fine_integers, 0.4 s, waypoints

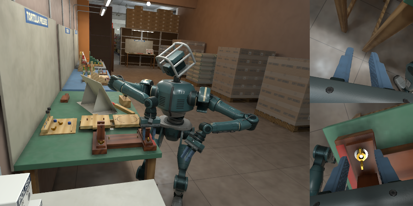R 450 -54 873, 0 0 -100, 51 -86 0, 44. L 415 162 774, 40 -41 -82, -71 -70 0, 28. Base. Camera 1438 218 1387, -93 -24 -29, -27 96 8
44999,-5394,87295,-30262,-8361,15,4425,41544,16231,77446,25720,-10802,8170,2818,0,0,0

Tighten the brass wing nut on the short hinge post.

44999,-5394,86895,-30252,-8424,35,4125,41539,16248,77440,25646,-10886,8150,2818,2,-5,1
